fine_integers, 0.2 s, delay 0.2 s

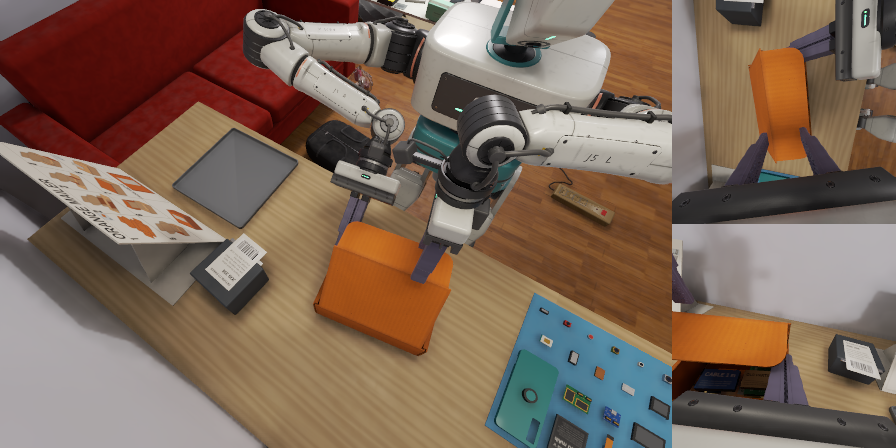R 512 -113 139, 85 11 -51, 12 -99 -3, 2. L 485 37 221, 19 4 -98, -96 -19 -19, 58. Base. Camera 741 20 735, -40 -25 -88, -53 85 0
51151,-11262,13869,-26570,-1354,-15115,182,48542,3677,22119,-23057,19026,-1835,5784,0,0,0

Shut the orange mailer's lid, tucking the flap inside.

51163,-11248,13775,-26597,-1336,-15100,2010,49184,2337,20127,-23274,19738,-1160,5384,-8,8,4
